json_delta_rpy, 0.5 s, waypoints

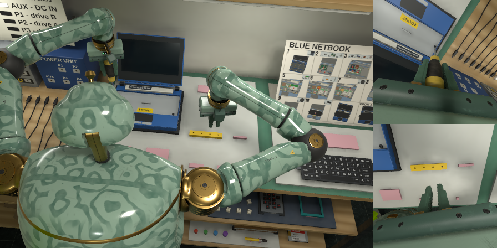R 411 -271 973, 5 1 -100, 17 -99 0, 13. L 562 103 1022, 0 1 -100, -27 96 1, 29. Base. Camera -251 -205 1842, 60 2 -80, 8 -100 3

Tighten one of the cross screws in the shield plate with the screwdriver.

{"right": {"position": {"x": 0.1, "y": -0.1, "z": -0.2}, "rotation": {"roll": 0.4, "pitch": 0.0, "yaw": 0.2}}, "left": {"position": {"x": -3.8, "y": 3.0, "z": 0.5}, "rotation": {"roll": -0.5, "pitch": 0.0, "yaw": 59.0}, "grip": 0.00}, "base": {"forward": 0.0, "left": 0.3, "turn_left": 0.0}}
